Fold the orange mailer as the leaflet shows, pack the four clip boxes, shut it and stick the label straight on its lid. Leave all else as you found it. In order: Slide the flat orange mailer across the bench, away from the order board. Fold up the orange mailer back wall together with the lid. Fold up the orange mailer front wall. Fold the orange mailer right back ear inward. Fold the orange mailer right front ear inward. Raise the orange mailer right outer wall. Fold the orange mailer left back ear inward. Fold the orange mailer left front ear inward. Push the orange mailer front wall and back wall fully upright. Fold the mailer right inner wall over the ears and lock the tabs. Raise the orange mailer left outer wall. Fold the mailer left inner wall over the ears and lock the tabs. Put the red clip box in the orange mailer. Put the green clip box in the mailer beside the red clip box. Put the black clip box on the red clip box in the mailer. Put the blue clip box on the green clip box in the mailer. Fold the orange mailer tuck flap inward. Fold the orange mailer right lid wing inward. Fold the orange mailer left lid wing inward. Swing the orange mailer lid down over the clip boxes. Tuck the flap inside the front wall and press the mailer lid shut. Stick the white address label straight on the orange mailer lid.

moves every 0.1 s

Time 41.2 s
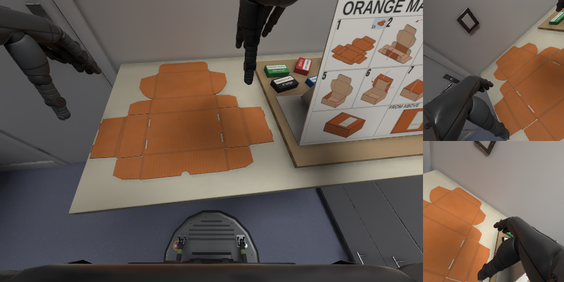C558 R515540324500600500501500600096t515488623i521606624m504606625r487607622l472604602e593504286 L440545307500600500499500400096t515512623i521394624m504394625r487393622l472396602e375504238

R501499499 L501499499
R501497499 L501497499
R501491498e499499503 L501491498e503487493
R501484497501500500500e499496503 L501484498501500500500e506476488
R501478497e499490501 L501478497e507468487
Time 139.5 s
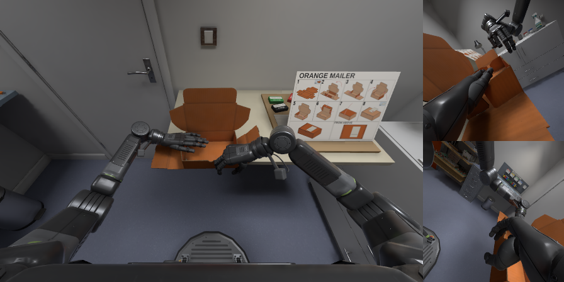C549 R514623319479598500402479504036t515521624i524573625m506572626r490540567l479539559e605603275 L473640350548588491412547495029t554396574i527356597m504346602r483358601l460379586e412612283

Lt503501500l501501502
Lt503501500
R500500501
R501505505 Ll499500500
R502511511500498500500 Lt501501500l499499499
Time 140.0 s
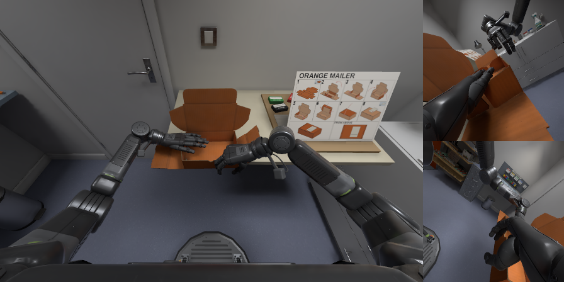C549 R514624320479598500402479504036t515521624i524573625m506572626r490540567l479539559e605603275 L473640350548588491412547495030t557397574i527356597m504346602r483358601l461379587e412612283

R502511514
R501505516 Lt501501500l499499499
R500501515 L500508495499500501500t501501500
R499500515 L501509494500499501500
R499499510 L501509494500499500500t502501500
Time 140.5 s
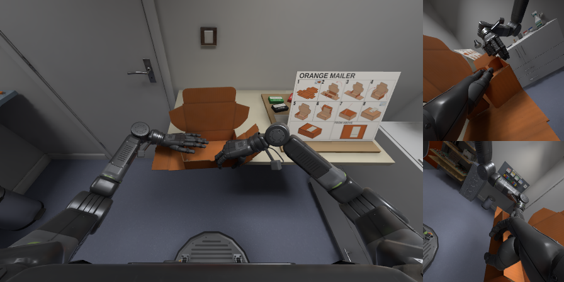C549 R515627328479598500402479502036t515521624i524573625m506572626r490540567l479539559e602603278 L473640350547588493412547495030t555396574i527356597m504346602r483358601l460376584e412612282

Lt502500500r500501500
L500508496499500500500r499497496
Rm500501499
hold
hold
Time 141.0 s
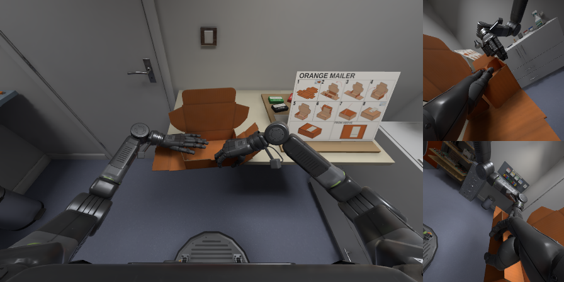C549 R515627329479598500402479502037t515521624i524573625m506573625r490540567l479539559e602603279 L473641349547588494412547495030t556396574i527356597m504346602r482358601l460376584e411613281

R501500494 Lr500497496l501500500
R502500483 Lt501501501
R510499477500500503500
R522497477500501507500 Ll500501501
R536496484500501511500 L501507497l500502502
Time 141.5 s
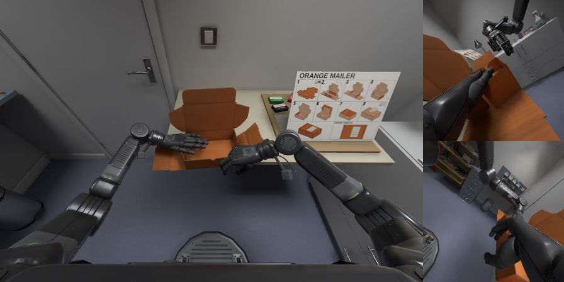C549 R521626320473596500404473503037t515521624i524573625m506573625r490540567l479539559e608603271 L473641349547588494412547495030t556396575i527356597m504346602r483358601l461377584e411613281

R547496491500502515500
R553498498501502517500 Ll499501501
R553501502501503518500 Ll499501501
R551505505501503518500
R548509507500503518500 Lt501500500
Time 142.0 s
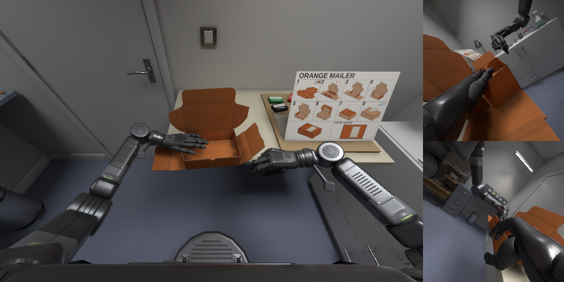C549 R546626319445583504417444506037t515521624i524573625m506573625r490540567l479539559e620598249 L473641349547588493412547495030t556396575i527356597m504346602r483358601l460378586e411613281

R544511513501502517500
R539511519501502516500 Lt501500500
R526509529500502511500 Lt502501500
R509505538500501505500
R497502544 Lt502501500
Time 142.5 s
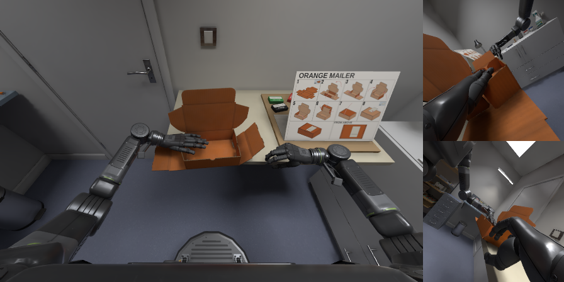C549 R560630333429570508430429508037t515521624i524573625m506573625r490540567l479539559e614605254 L473641349547588493412547495030t556396575i527356597m504346602r483358601l460378586e411613281

R494502545
R494502544 Lt502501500
R494501544e478493547
R491494533500499501500e483491537
R485484517500498502500
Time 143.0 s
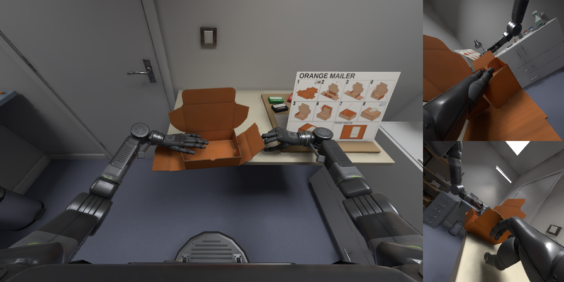C549 R557629353428569506431428507037t515521624i524573625m506573625r490540567l479539559e603604276 L473641349547588493412547495030t556396574i527356597m504346602r483358601l460378586e411613281

R479479506500496503500 Lt501500500l500500501
R476479502501495503500 Ll500499500
R473481501501493502500
R471484500500492500500m500500501 Ll500502502
R470486500500492500500 Lt502501500l500503503
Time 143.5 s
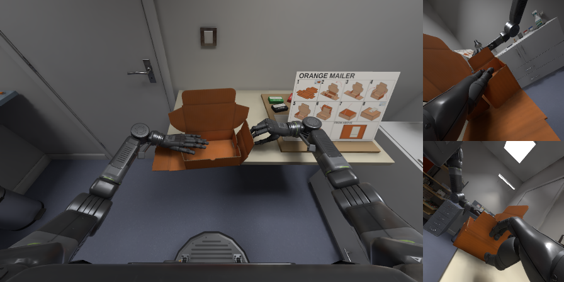C549 R543620354426567498433426499037t515521624i524573625m506572625r490540567l479539559e598603283 L473641349547588494412547495030t556396574i527356597m504346602r483358601l460378586e411613281

R471490499500493500500 Ll500502502
R473492499500495497500 L501508497498498500500t501501500l500499499
R477494498500497493500 L502509497497494500500l499498498
R480496498501499489500 L503510496497494500500
R482499497502500485500e506492503
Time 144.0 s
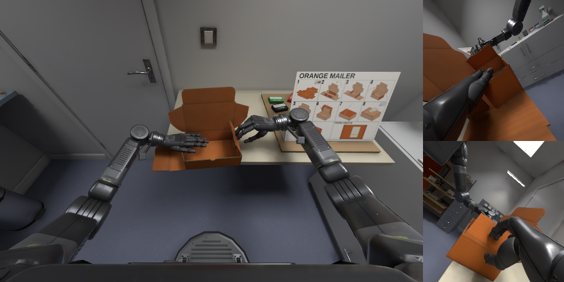C549 R532617354432573493427432494036t515521624i524571625m506573626r490540567l479539559e594602287 L474641350548588496413547489030t554396574i527356597m504346602r483358601l460376584e411614279

R483502497502500483500e507490504 Lt503501500l500502502
R484504498502500482500
R486507498502500481500i500503500 L500508495l500501501
R489509499502499481500m501502500 L500505496t501500500l500499498
R491511499502496482500i500502500 L500504496
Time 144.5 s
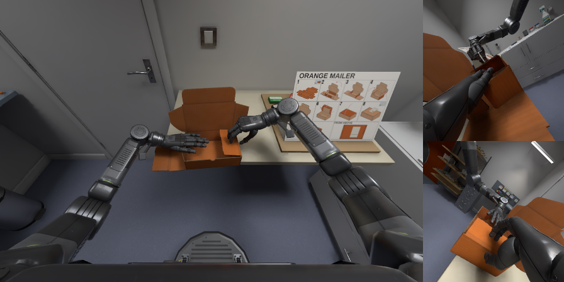C549 R526620353460591496409460492036t515521624i524573625m506570624r490540567l479539559e596597291 L474640349548588495412547489030t555396574i527356597m504346602r483358601l460377585e411614279

R493511499502493484500m501504501 Lt502501500
R496507499502493488500i500499500 L501498497
R499501499 L501490498t502501500l499500499
R499498499 L501488498t501500500
R500498498500500500500m499501501 L500491498l500501501
